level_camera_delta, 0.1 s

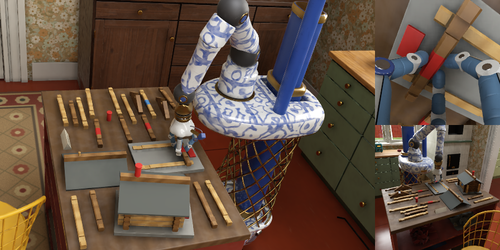R 150 1033 1315, 11 99 5, -93 12 -34, 19, tips 0 -21 146, 13 10 144, -13 10 145. Base. Camera 1077, 10 57 82, 99 -17 0

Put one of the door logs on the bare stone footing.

R500503500500501500484t500505498i499497499m501497499 B500500500
